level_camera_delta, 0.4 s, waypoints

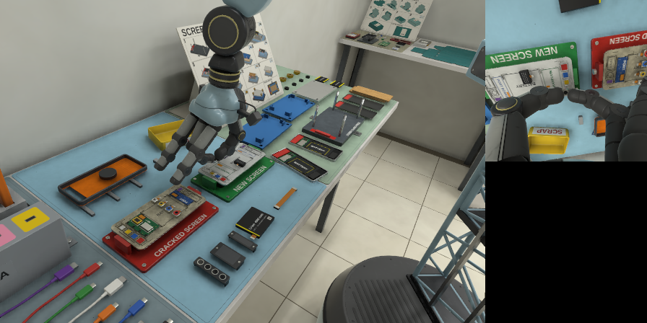R -25 415 614, -5 100 -5, -72 -7 -69, 4, tips 0 -15 158, 30 122 160, 0 12 160, -30 119 162. Camera 1285, 5 56 83, 100 -10 0

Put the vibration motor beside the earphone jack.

R536512553500500499498t500501500i500500500m500498499r500503497
